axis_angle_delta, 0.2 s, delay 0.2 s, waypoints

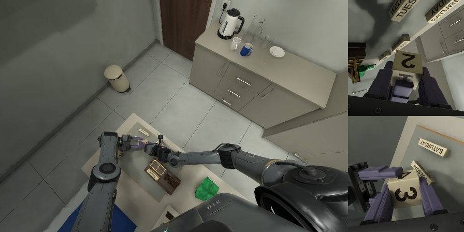R 421 112 116, 68 51 -53, -8 -67 -74, 44. L 434 132 119, -29 -81 -51, 77 -52 38, 44. Base. Camera 211 -23 989, 33 -15 -93, -41 -91 0

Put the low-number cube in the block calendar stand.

right position: 0.0 0.0 0.0; rotation: 0.88 0.46 0.11 0.6; gripper: 3.6
left position: 0.0 0.0 0.0; gripper: 6.4
base: 0.0 0.0 0.0
